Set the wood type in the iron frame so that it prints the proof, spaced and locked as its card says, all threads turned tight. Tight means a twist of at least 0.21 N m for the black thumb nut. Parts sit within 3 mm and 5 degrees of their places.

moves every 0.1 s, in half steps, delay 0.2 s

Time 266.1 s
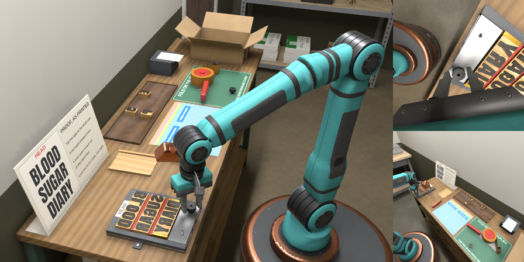C535 R498726477500600500422501437038

R502498501497364501500
R502498501498364499500
R501498503500362500500
R502498501500362500500
R502498501498362499500
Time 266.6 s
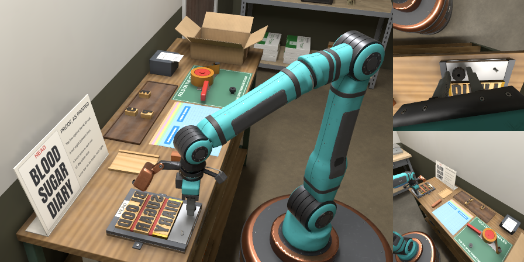C535 R498726477500600500503500400038

R502496501498364499500
R501498503498364499500
R501498503498364499500
R502498501500362500500
R502498501500362500500
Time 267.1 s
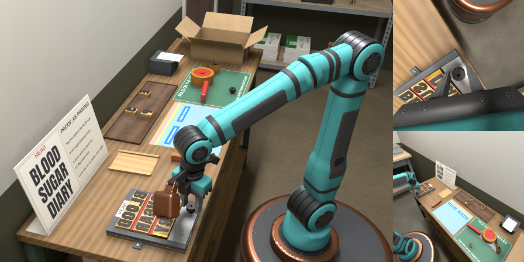C535 R498726477500600500587500450038

R502498501500362500500
R502498501499364497500
R500498500501364498500
R500498500501364498500
R502498501500362500500
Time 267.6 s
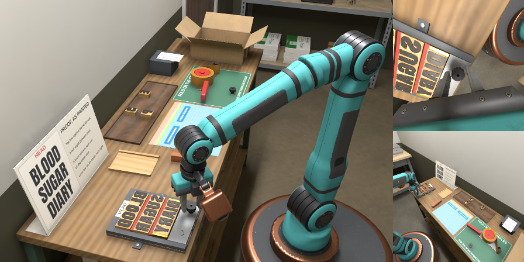C535 R499726477500600500588500548038

R502498501500362500500
R502498501500364500500
R502498501501396498500
R502498501501440498500
hold
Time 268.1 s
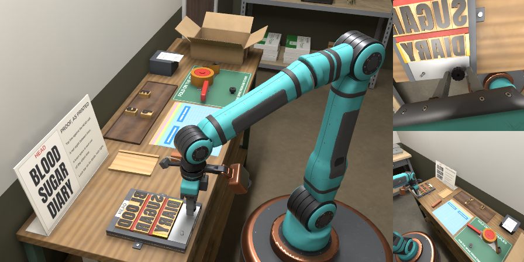C535 R498726477500600500499500600038

hold
hold
R502498501500500500480
hold
hold
hold
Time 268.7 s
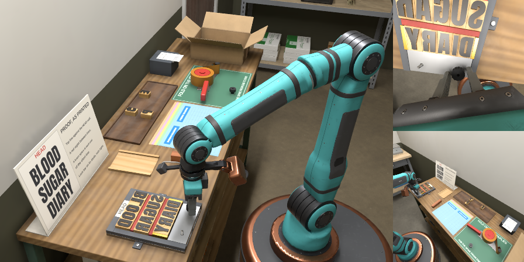C535 R498726477500600500489500599035

R501498503500502500500
R501498503500534500500
R501498503502578501500
R501498503502616501500
R501498503502632501500
R501498503499638502500
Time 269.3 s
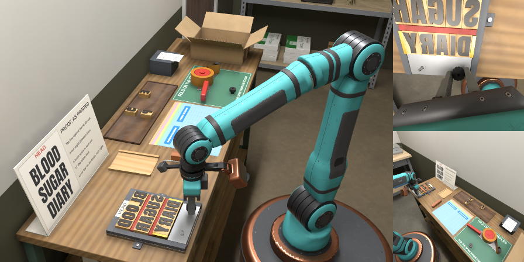C535 R498726477500600500506500600029

R501498503499638502500
R501498503499638502500
R501498503500638500500
R503498504502640501500
R503498504502640501500
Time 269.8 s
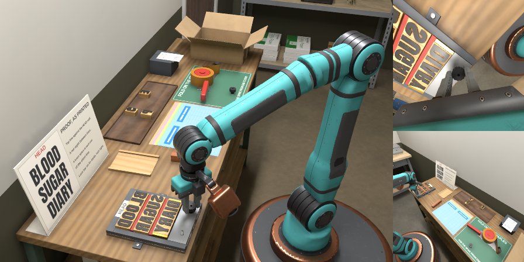C535 R498726477500600500591500541029

R503498504502638501500
R503498504501638503500
R503498504501638503500
R503498504502640501500
R503498504502638501500
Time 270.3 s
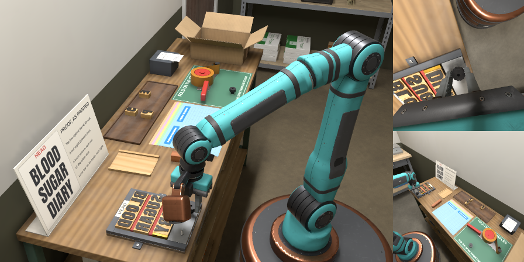C535 R498726477500600500588499453029

R503498504502638501500
R503498504502638501500
R504498502502640501500
R504498502502640501500
R504498502502638501500
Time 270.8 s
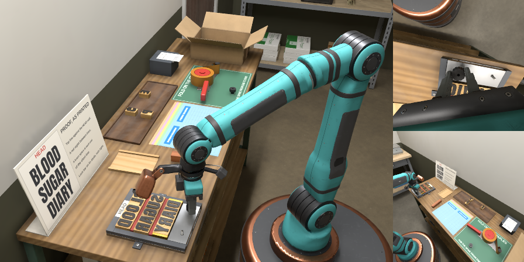C535 R498726477500600499506499400029

R504498502501638498500
R504498502501638498500
R504498502501638498500
R504498502501638498500
R504498502501638498500
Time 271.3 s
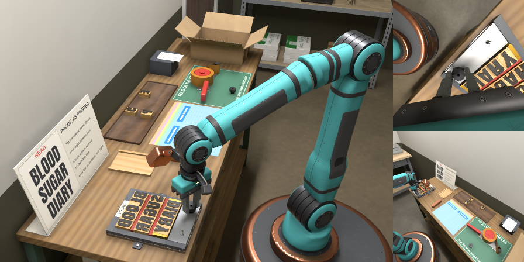C535 R498726477500600500418499443029

R502498501500640500500
R502498501500622500500
R502498501500580500500
hold
hold
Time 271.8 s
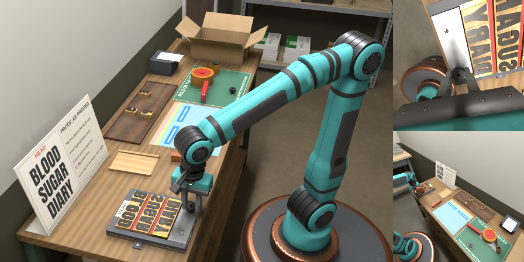C535 R498726477499600500408500539029

hold
hold
R502498501500500500510
R502498501500500500509
hold
hold
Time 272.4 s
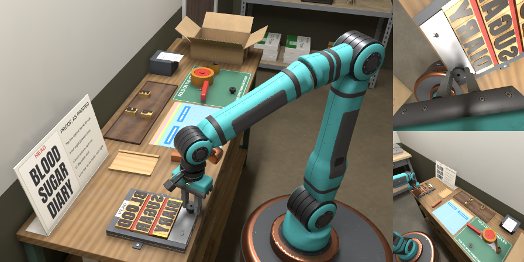C535 R498726477500600500415500553034

R502496501500484500500
R502496501500442500500
R502498501500400500500
R502498501500372500500
R502498501500364500500
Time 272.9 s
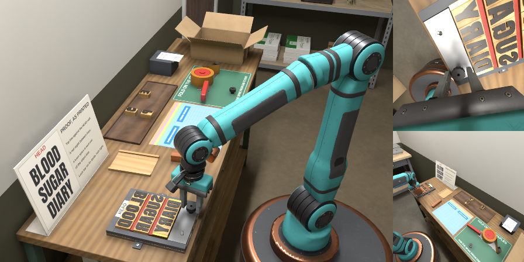C535 R498726477500600500407500537038

R502498501500362500500
R502498501500362500500
R502498501500362500500
R502498501500362500500
R502498501499364502500
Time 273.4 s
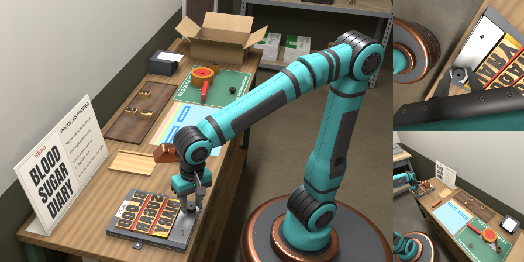C535 R498726477500600500419501442038

R502498501499364502500
R502496501497364501500
R501496503498362499500
R501498503498362499500
R502498501500362500500
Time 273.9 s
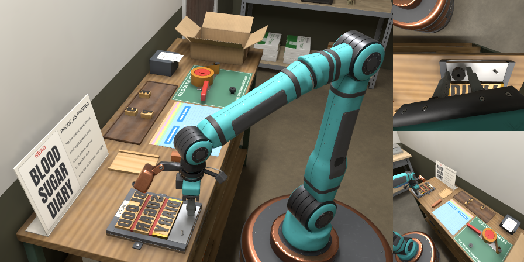C535 R498726477500600500517500401038

R502498501500364500500
R502498501500364500500
R501498503498364499500
R502498501498362499500
R502498501498362499500
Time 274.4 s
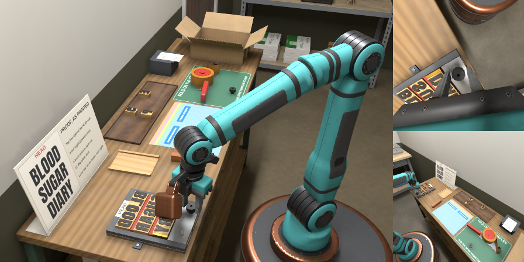C535 R498726477500600501588501453038

R502498501500362500500
R502498501501364498500
R502498501501364498500
R500498500501364498500
R502498501500362500500
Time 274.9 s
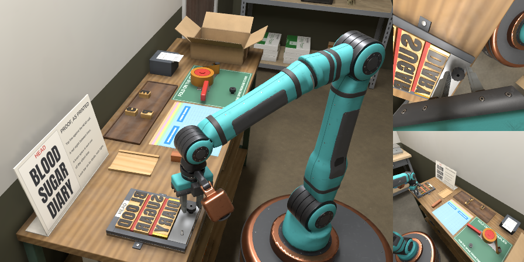C535 R499726477500600500586500551038

R502498501500362500500
R502498501500368500500
R502498501501404498500
hold
R502498501500484500500
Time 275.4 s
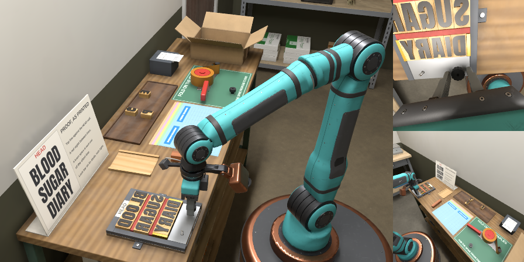C535 R498726477500600500503500600038

hold
hold
R502496501502500501480
hold
hold
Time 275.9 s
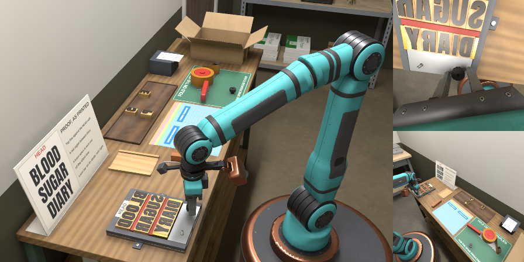C535 R498726477500600500489500599038

hold
R501498503500506500500
R501498503500542500500
R501498503500586500500
R501498503500622500500
R501498503500634500500
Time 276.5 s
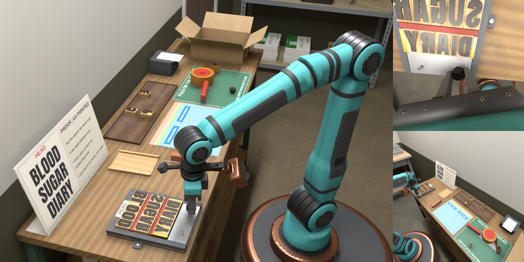C535 R498726477500600500501500600028

R501498503500638500500
R501498503500638500500
R501498503500638500500
R501498503500638500500
R503498504500638500500
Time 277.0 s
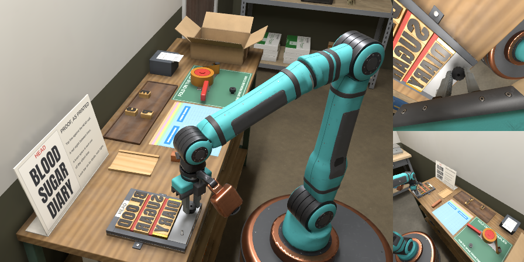C535 R498726477500600500583500555028

R503498504500640500500
R503498504500640500500
R503498504500640500500
R503498504502638501500
R503498504502638501500
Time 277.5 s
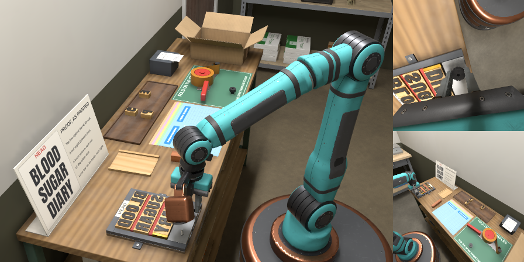C535 R498726477500600500591500458028

R503498504502638501500
R503498504502638501500
R503498504502638501500
R504498502502638501500
R504498502502640501500
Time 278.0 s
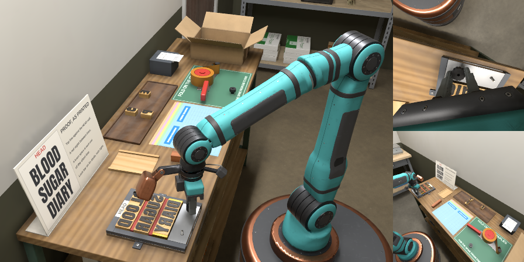C535 R498726477500600499512499401028

R504498502500640500500
R504498502500640500500
R504498502500638500500
R504498502501638498500
R504498502501638498500
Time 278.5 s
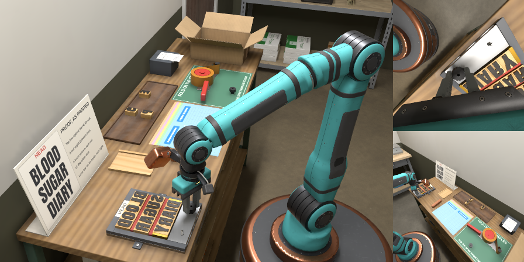C535 R498726477500600500421499438028

R502498501500638500500
R502498501500638500500
R502498501500614500500
R502498501500570500500
hold
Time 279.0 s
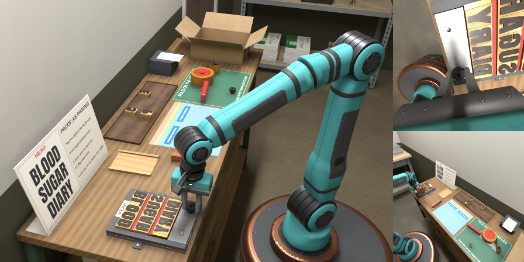C535 R498726477499600500406500534028

hold
hold
hold
R502498501500500500510
hold
hold
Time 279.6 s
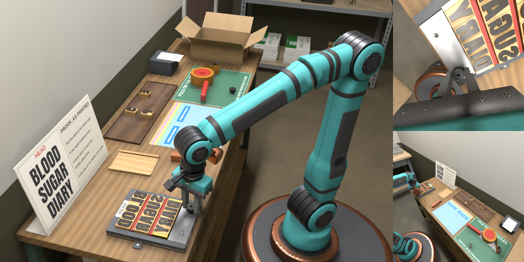C535 R498726477500600500415500553028

hold
R502498501500476500500
R502498501500432500500
R502498501500392500500
R502496501500370500500
R502496501500364500500
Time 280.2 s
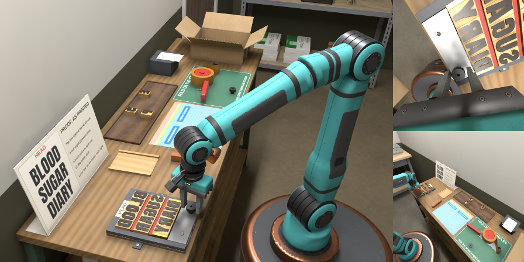C535 R498726477500600500409500542038

R502498501500362500500
R502498501500362500500
R502498501500362500500
R502498501499362502500
R502498501499362502500
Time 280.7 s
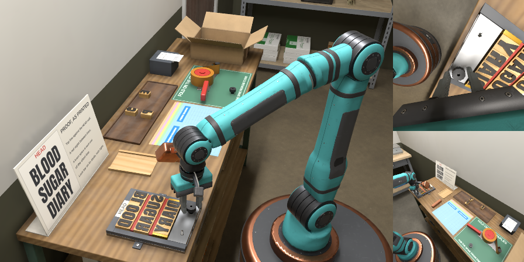C535 R498726477501600500415501447038

R502498501499364502500
R502496501500364500500
R502498501498364499500
R501498503498362499500
R501498503498362499500
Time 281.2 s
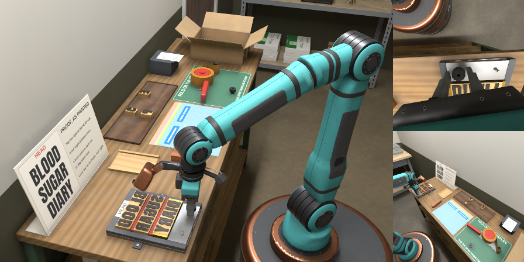C535 R498726477500600501501501400038

R502498501500364500500
R502498501500364500500
R502498501500364500500
R501498503498362499500
R502498501498362499500
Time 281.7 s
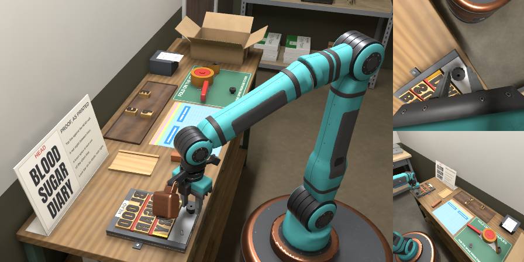C535 R498726477500600501585501448038

R502498501499362497500
R502498501501364498500
R500498500501364498500
R500498500500364500500
R502498501500362500500
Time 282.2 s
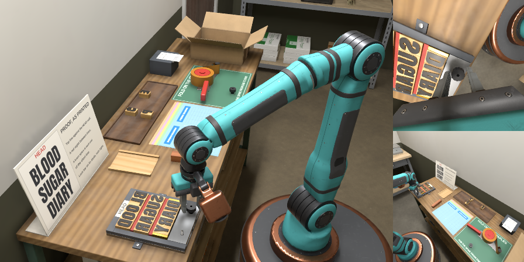C535 R498726477500600500584500554038

R502498501500362500500
R502498501500374500500
R502498501501414498500
R502498501501456498500
hold
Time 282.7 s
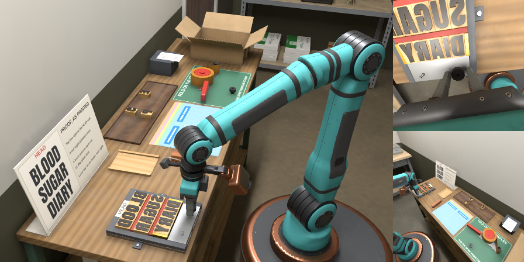C535 R498726477500600499501501600038

hold
hold
R502496501501502503480
hold
hold
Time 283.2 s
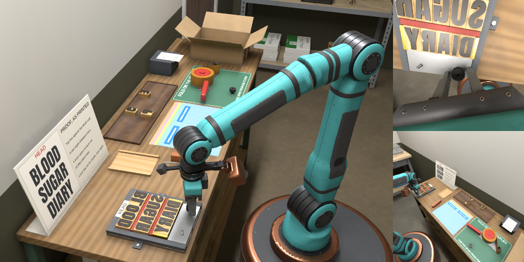C535 R498726477501600500489500599038

R502496501500500500500
R502496501500510500500
R501496503500550500500
R501498503500596500500
R501498503500628500500
R501498503500640500500
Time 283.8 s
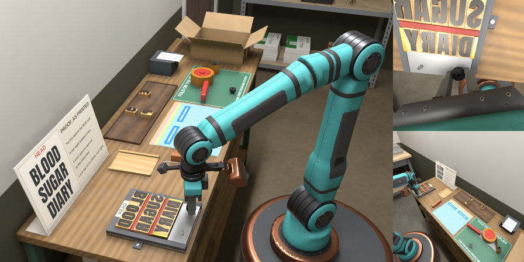C535 R498726477500600500497500600029

R501498503500642500500
R501498503500642500500
R501498503500642500500
R501498503500642500500
R503498504499642502500
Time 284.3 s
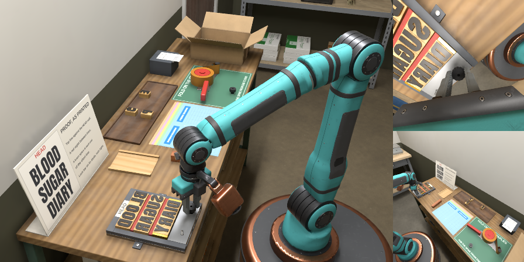C535 R498726477500600500582500557029

R503498504501642503500
R503498504501642503500
R504498502502642501500
R504498502500642500500
R502498501500642500500
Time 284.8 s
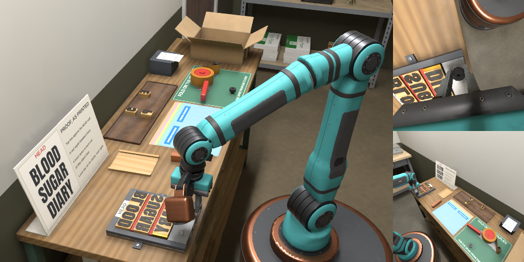C535 R498726477500600500591500458028

R501498503500642500500
R501498503500642500500
R501498503500642500500
R504498502500642500500
R504498502500642500500
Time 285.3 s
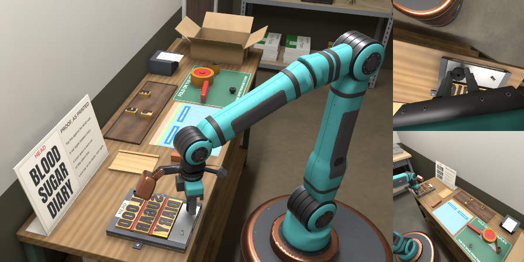C535 R498726477500600500508500400028

R504498502500640500500
R503498504500640500500
R503496504500636500500
R503496504500622500500
R503496504501606498500
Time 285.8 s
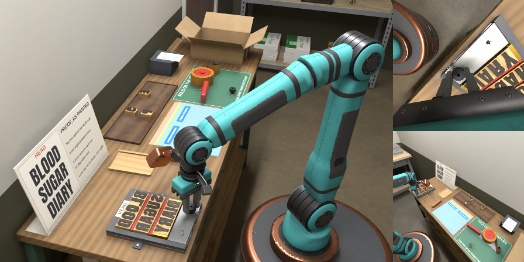C535 R498726477500600500413499451028

R504496502501592498500
R502496501501588498500
R502496501500588500500
R502498501500582500500
R502498501500558500500
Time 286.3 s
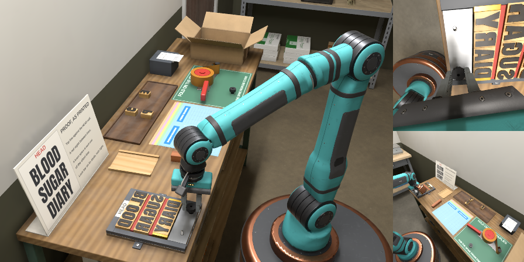C535 R498726477500600500402500517029

R502498501
hold
hold
R502498501500502500500
R502498501500516500500
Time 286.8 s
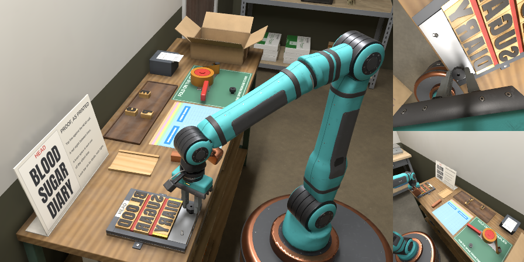C535 R498726477500600500415500553028

R502498501500532500500
R502498501500544500500
R502498501500546500500
R502498501500534500500
hold
hold
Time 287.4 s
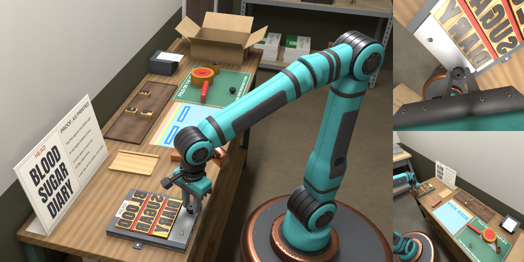C535 R498726477500600500427500569029

hold
R502498501500502500510
R502498501500502500509
hold
hold
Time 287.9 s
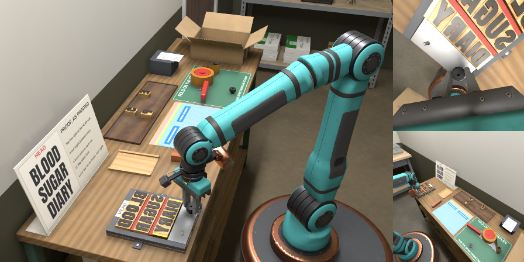C535 R498726477500600501433500574038

R502496501
R502490501
R502482501
R502472501
R504464506500498500500
R509464534498486499500
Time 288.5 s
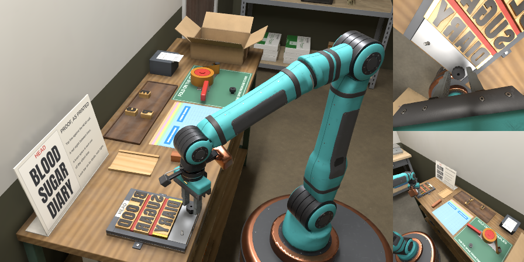C535 R498725477500600501433500575038

R516468569498474499504
R527476610500458500500
R534480639499448502500
R540486658502440501500
R541488665500438500500
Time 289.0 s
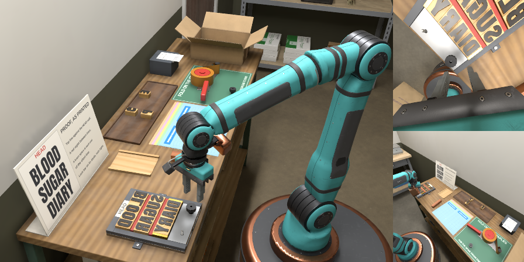C535 R500719486500600500425501566042

R541492665502438501500
R541492665502438501500
R541494665504438502500
R541494665504438502500
R542496663504438502500
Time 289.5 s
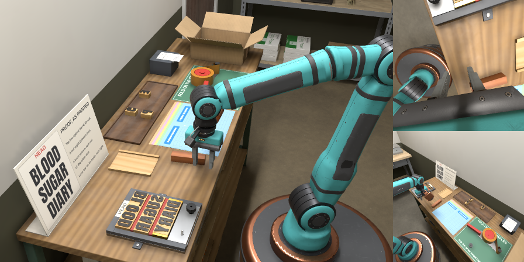C535 R508717520500600498403501526042

R541498661504438500500
R540498658504440500500
R539498657504440500500
R539498660502440501500
R540498662502438501500
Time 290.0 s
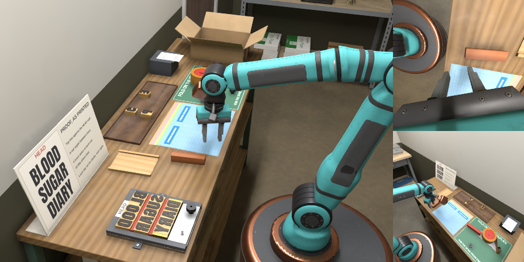C535 R516716554500600499402500481042

R541498665503438499500
R542500668504438500500
R542500668504438500500
R542500668502438501500
R543500666503436499500
